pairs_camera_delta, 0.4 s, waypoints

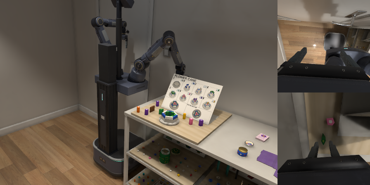R 355 -14 1959, -4 93 36, -58 27 -76, 34. L -175 -493 2293, -4 93 36, 74 27 -62, 110. Base. Camera 776, 4 -93 -36

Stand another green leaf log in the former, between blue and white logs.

R: position x=+0 y=+24 z=+10 rotation rx=+0.0 ry=+0.4 rz=+0.2 | L: position x=+0 y=+0 z=+0 rotation rx=+0.1 ry=+0.0 rz=+0.0 | base forward=+0 left=+0 turn_left=+0.0
